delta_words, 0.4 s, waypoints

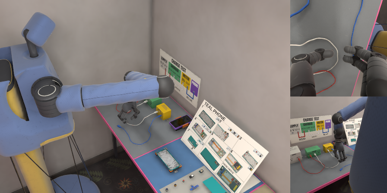R -117 1391 1505, -5 100 -4, -85 -6 -52, 25, tips 0 -24 159, 15 23 160, -15 23 160. Camera 1447, 0 62 79, 100 0 0

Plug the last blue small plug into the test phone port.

R left 61 down 31 near 17 ccw 25t500500500i500500500m500500500
